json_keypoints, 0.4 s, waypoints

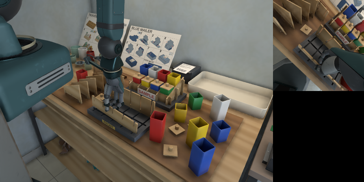R 315 -63 75, -54 15 -83, 79 -23 -56, 0, tips 18 52 121, 22 63 101, 3 66 107. Base. Camera -184 -377 498, 80 32 -51, 37 -93 0
{"arm": {"points": [379.7, -81.1, 174.4, 306.6, -60.5, 80.9, 322.5, -65.0, 69.6], "thumb": [18.2, 51.6, 120.7], "index": [22.5, 62.9, 101.4], "middle": [3.2, 65.5, 107.3]}, "base": [0.0, 0.0, 0.000]}

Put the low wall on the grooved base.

{"arm": {"points": [379.5, -83.4, 165.1, 306.5, -62.7, 71.6, 322.4, -67.2, 60.3], "thumb": [18.2, 57.0, 118.3], "index": [22.4, 61.6, 101.1], "middle": [3.3, 64.7, 107.1]}}
